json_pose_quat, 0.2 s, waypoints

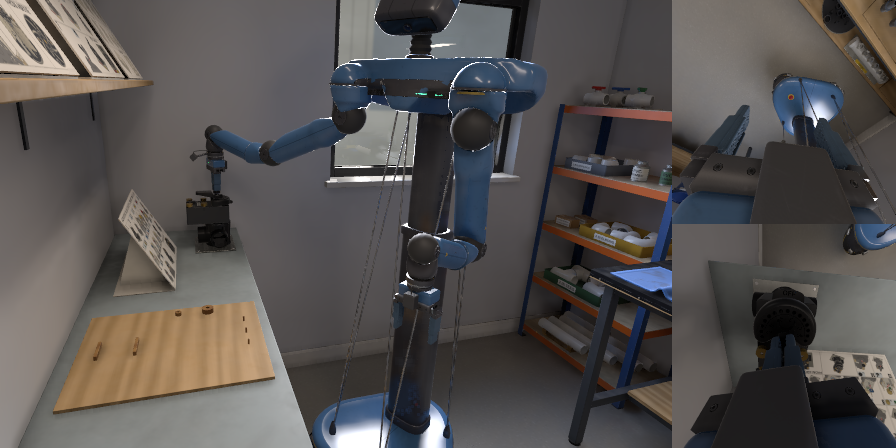R 179 -855 1115, 0 -1 -100, 23 97 -1, 8. L 299 235 954, 0 0 -100, 0 -100 0, 94. Base. Camera 1180 743 1541, -71 -64 -30, -68 73 4
{"right": {"position": [0.179, -0.855, 1.115], "rotation": [0.001, -0.115, -0.993, 0.004], "gripper": 0.008}, "left": {"position": [0.299, 0.235, 0.954], "rotation": [0.000, -1.000, -0.002, -0.001], "gripper": 0.094}, "base": [0.000, 0.000, 0.000]}

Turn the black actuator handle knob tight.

{"right": {"position": [0.179, -0.854, 1.110], "rotation": [0.002, -0.356, -0.934, 0.004], "gripper": 0.009}, "left": {"position": [0.300, 0.234, 0.954]}}
